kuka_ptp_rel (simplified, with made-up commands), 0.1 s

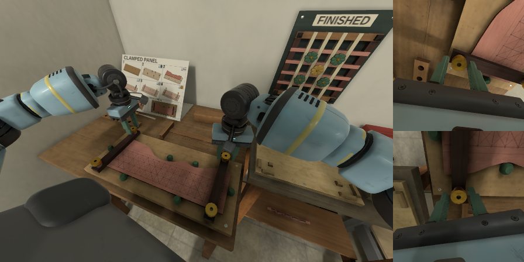R joints 123 -3 -86 73 89 -94 -126, 511 86 870, -1 1 -100, -38 93 1, 38. L joints 106 79 -66 102 -92 98 127, 461 484 873, -1 0 -100, -97 -25 1, 38. Torso joints 323. Base. Head 29 41. Camera 215 40 1231, 66 36 -66, 48 -88 0

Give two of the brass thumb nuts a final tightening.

R: PTP_REL {A1 -0.01, A2 -0.05, A3 -0.01, A4 -0.10, A5 0.00, A6 0.00, A7 -0.06}
L: PTP_REL {A1 -0.01, A2 -0.03, A3 -0.02, A4 -0.08, A5 -0.01, A6 -0.01, A7 -0.04}
